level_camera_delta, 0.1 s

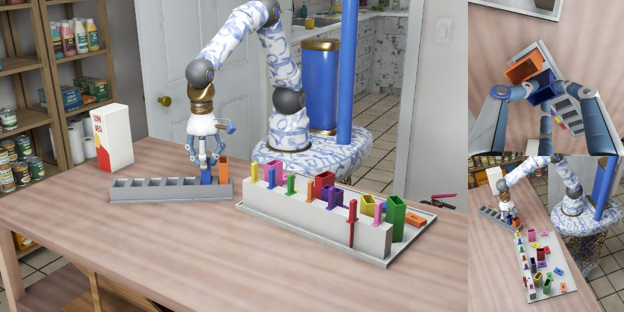R -99 541 1265, -1 100 1, -88 0 -47, 26, tips 0 -22 146, 18 10 146, -18 10 146. Base. Camera 1611, -1 38 92, 100 4 0

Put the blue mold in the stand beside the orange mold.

R500501500500500500502t500499500i501501500m499501500 B500500500
